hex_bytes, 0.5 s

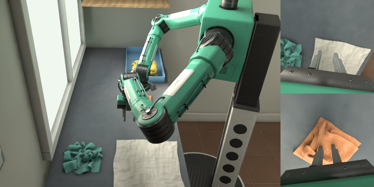R 40 987 1393, 1 100 1, -58 1 -81, 23. L -22 852 1065, 0 100 0, 100 0 4, 34. Base. Camera 1782, 2 55 83, 100 -3 0

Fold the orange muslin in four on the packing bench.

8057867F27F27FD7F7A30800800800800800800AFB800800800
